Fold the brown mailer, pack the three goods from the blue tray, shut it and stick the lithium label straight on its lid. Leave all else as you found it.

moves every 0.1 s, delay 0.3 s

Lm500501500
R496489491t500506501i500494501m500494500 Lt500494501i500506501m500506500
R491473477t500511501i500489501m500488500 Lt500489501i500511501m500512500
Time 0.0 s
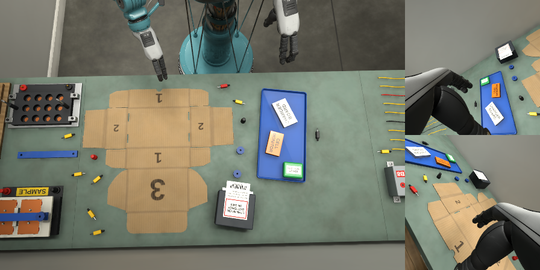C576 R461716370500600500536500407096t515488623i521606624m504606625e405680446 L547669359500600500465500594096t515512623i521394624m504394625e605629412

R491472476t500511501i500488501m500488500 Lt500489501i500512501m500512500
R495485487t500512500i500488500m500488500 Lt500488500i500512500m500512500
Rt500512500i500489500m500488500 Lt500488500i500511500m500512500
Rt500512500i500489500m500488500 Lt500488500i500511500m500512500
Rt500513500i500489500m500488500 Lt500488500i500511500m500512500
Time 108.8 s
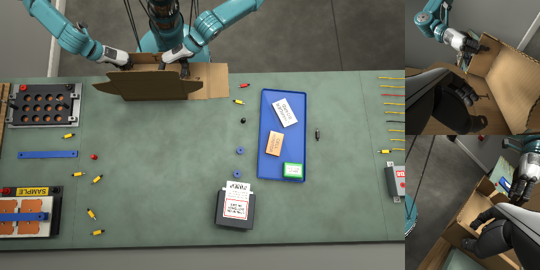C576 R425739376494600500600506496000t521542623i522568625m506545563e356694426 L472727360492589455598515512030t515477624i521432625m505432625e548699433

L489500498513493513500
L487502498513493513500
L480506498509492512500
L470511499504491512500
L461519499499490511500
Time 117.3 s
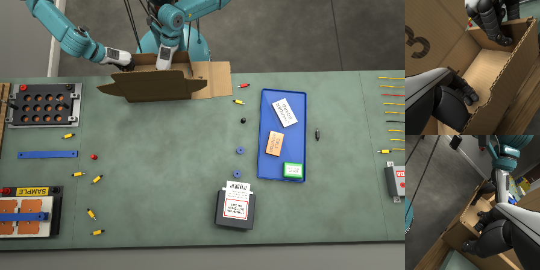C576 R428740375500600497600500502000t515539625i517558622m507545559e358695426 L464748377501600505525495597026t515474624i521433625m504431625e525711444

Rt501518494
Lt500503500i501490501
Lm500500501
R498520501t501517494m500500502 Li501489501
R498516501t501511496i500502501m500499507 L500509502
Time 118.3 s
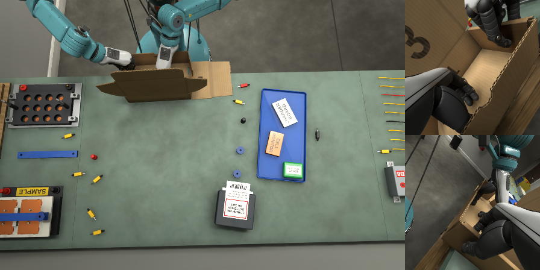C576 R428740375500600497600500502001t515536625i516562624m507543561e358695426 L464748377501600505525495597028t515475624i522432625m504432625e525711443

R500500501t500499500m499501509
Rt500501500m500501508 Lt500502501
Rm500502509
Rm500503509 Lm500499501
Rm499504508
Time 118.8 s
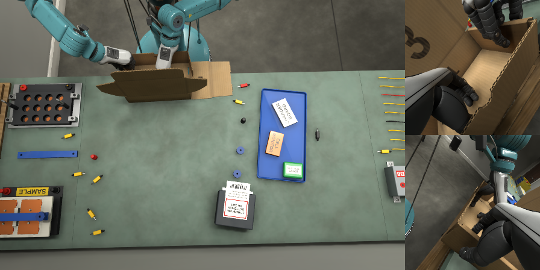C576 R428739376500600499600500502010t515529624i516564625m506542571e357695425 L464748377501600505525495597028t515475624i521432625m504432625e525711444

R501500500t500495500i500505500 L501506502i501489502m501498501
R501493500 L501500502
R502481500 L502490500501501500500
R504467499m500501500 L503479496499503501500t501501499i500492501m500499500
R507466497500503500500m500499497 L506469491497505502500t500500499i499504499m500500499
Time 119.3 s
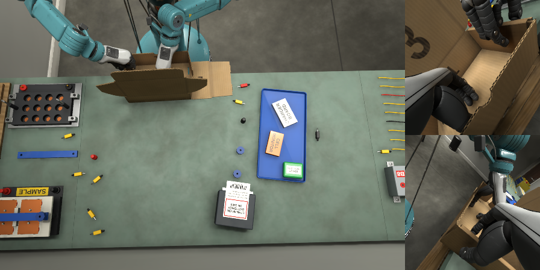C576 R428738376500600499600500502013t515527624i516566625m506545578e357695425 L464748377501600506525494597030t515476625i521430626m504431626e525711444

R512478493500510500500m500499496 L509463487495507503500i499508498m500501499
R516491490501515500500 L513463487494509503500t500499500i500508498
R520498488500518500500m500499498 L517467491493511504500i500505499
R521503487500520500500m500499498 L521476496492513505500
R521505488500520500500 L523485502491514506500
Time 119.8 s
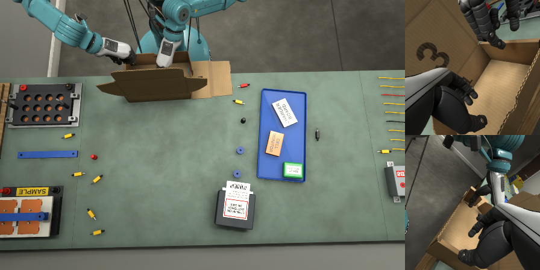C576 R432725374500600500600500493018t515524624i516569625m506545578e358692421 L467734373498600501533500594032t515476624i521427626m504430625e529709440

R520511489500517500500m500499498 L525492505490515506500
R518521491499513500500 L528495507490516506500
R516532493499508500500 L530497508490516506500
R514540496500505500500 L531499509490516507500
R511540498 L533502511490516507500
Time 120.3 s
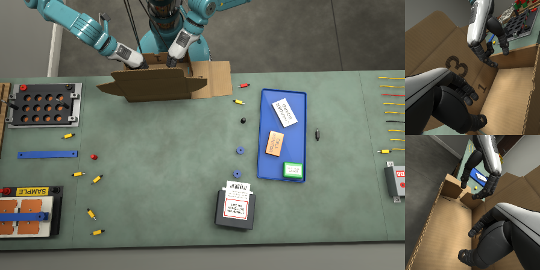C576 R442728368500600500593500462017t515524624i516569625m506544575e366696420 L478724373488598486554518582030t515476624i521431625m504430625e547704443

R507534499499501500500 L536504513490516507500
R504524499499501500500 L532504512492514506500e543444505
R502515500 L526504507494509505500e530452497
R500509500 L520504505496507503500e518467497
R499507500 L518504504496506502500e510481502
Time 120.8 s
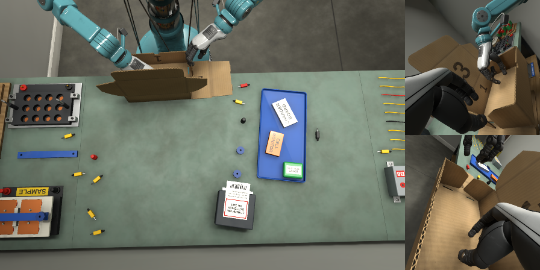C576 R448747366500600500590500456017t515524624i516569625m506544575e374702424 L495724379470592475573539556030t515476624i521431625m504430625e577679454

R499509500i499501500 L516504504496506503500e504494509
R499510500 L512502503497504503500e501501510
L505501501e500502506
Ri499502500 L501500499499501500500
Ri499503500
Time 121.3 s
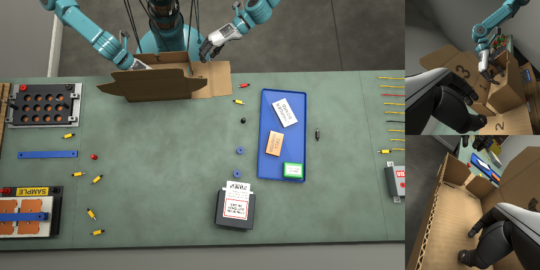C576 R449748366500600500589500455017t515523624i516568625m506544575e375702424 L504726381463589472576546546030t515476624i521431625m504430625e582669455

Rt500502500i499503501
Ri499503501 L499501500
Rt500505500i500498500m500500499 Le497507504
Rt501511498i501493498m501500497 Le494514509
Rt501512498i501491498 L500500499e492518512
R498510501t501510498i501494499m500500497 Le490520513
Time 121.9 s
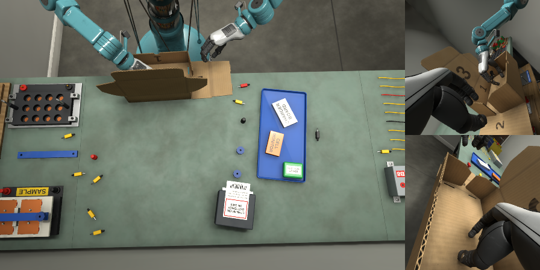C576 R449748366500600500590500455017t515523624i515568625m506543574e375702424 L505725381462588471576547545030t515476624i521431625m504430625e582670457

Rt500499501i499507502m500500502 Le487522514
Le485524514
Rt499498501 Le487519510
Ri499507501
Ri499507501
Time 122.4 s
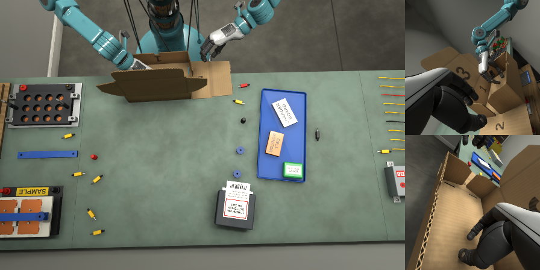C576 R449748366499600500589501455013t516525624i516563624m506543572e375702424 L504725381462588471576547545030t515476624i521431625m504430625e576682464

Ri499507501
Rt499500500i499507501
hold
Ri499507501 Lt500501500i500499500
Lt499507501i499492502m500507495
Ri499507501 Lt499519502i497479502m500521480
Ri499508501 Lt500529500i495471500m501524465
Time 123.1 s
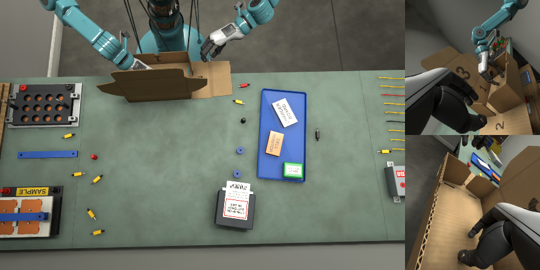C576 R449748366500600500589500455017t515524624i515567625m507544574e375702424 L504725381462588471576547545030t515476624i521431625m504430625e575684466

Lt501529498i495473497m502516459
Rt499501501 Lt501520497i497483496m502507472
Ri499508501 Lm500500485
Lm500501494
Lm500500496
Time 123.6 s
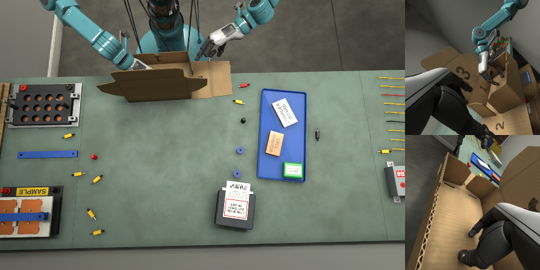C576 R449748366500600500589500455017t515524624i515568625m507544574e375702424 L504725381462588471576547545064t515506625i516399625m506456585e575684466

Rt499501500 L500502500502499503500t500492501i500505501
Ri499503501 L501506503505496508500t500486502i500510502
Ri499502501 L501509506507493513500t500485501i500511501
Ri500501500 L501510507508492515500t500488500i500512500
Rt499501499i500501500 L501511508509492516500t500490500i500512500
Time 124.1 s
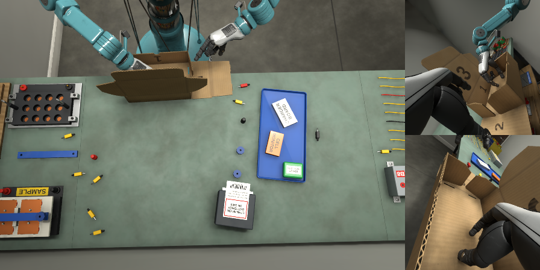C576 R449748366500600500589500455019t515524625i515573626m507544574e375702424 L504726381460587472574549546066t515508624i516397625m506456574e574684466

L501511508509493516500t499495500i499512500
Ri499500500 L501511508508493515500t500494500i500506500
Ri500500501 L501511507508492515500t500496500i500505500
Rt499503500 L500511507509492515500
Ri500499500 L500511508509493515500t500500499i500503500
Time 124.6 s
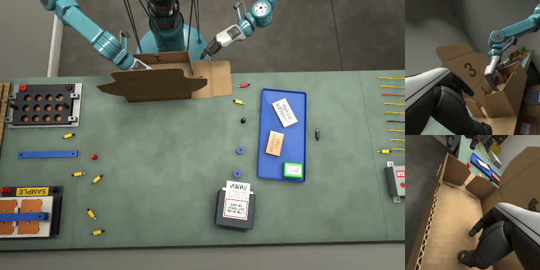C576 R449748366501600499589499455020t515523624i515572626m507544574e375702424 L504731386439576478550558564038t515491625i515417625m506456574e566692477

L500511508509493515500t500490499i500512499m500500498
Rt499504500 L500511508509492516500t500499500i499500500m500500501
Rt500504500i501498500 L500511508508492516500i500497500m500500501
L500511509508492515500m500500501
L500511508509492515500e485505511
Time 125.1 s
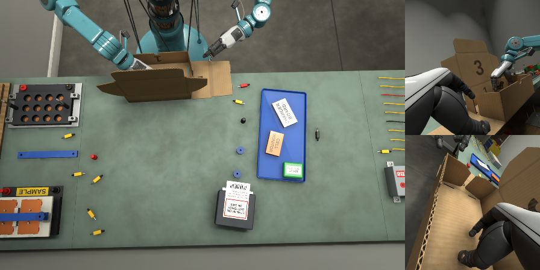C576 R449748366501600499589499455019t515523624i514571626m507544574e375702424 L504736391423560479523557579027t515483624i515426625m506456573e556698484

Rt500504499i501497499 L500511508509493515500
L500511508508493515500
Rt499505499i500496499 L499511509508492515500
L499511509509492515500
Ri500495500 L500511509509493515500e479506509
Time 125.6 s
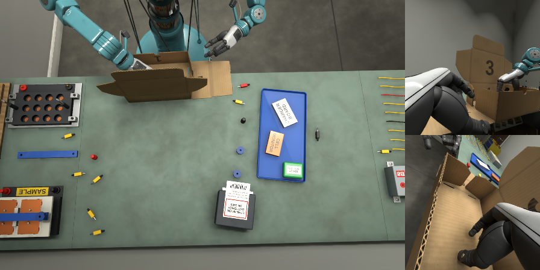C576 R449748366500600499589499455019t515523624i515571625m507544574e375702424 L503740396412540475497548588033t515487625i515419625m506456574e547702490

L500511508509493516500e476506508
Rt500506500i501495500 L499512509509492516500e476505508
L499511509508492515500e476504508
Ri501495499 L498511509508493515500e476504507
L498512507508493514500
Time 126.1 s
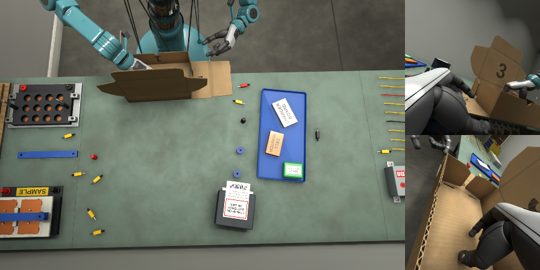C576 R449748366501600499589499455018t515524624i515570626m507543574e375702424 L503745400408519467474529592033t515487625i515419625m506456574e535705495

L498514505507494511500
Ri500499500 L499517502504496507500
Rt500503500i499502501 L499520497
Rt500502500i499503501 L500518495501500501500
Ri499504501 L500510497
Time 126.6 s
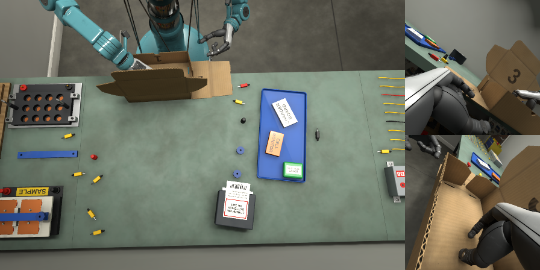C576 R449748366500600500589500455014t515526624i516566625m507543574e375702424 L502750404409504459459512591034t515487625i515419625m506456574e527706497

Ri499505501 L500504499
Rt500501500i499506501
Ri499507501
L500500499
Ri499508501
Rt501500500 L499501496
